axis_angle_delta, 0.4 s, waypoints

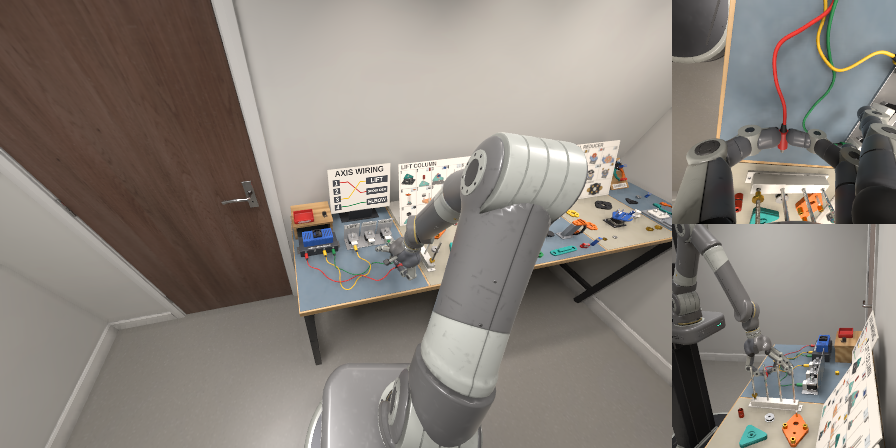R 541 -89 897, 20 2 -98, 87 45 18, 5, tips 0 -16 157, 30 103 173, 0 13 160, -30 97 175. Camera 21 157 1654, 71 0 -71, 1 -100 0

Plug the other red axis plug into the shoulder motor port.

position: 3.3 2.9 0.1; rotation: 0.11 -0.08 0.99 30.3; gripper: 0.0; thumb: 0.0 1.4 -0.9; index: 0.0 -0.6 0.2; middle: 0.0 -2.3 -1.5; ring: 0.0 -0.2 0.1
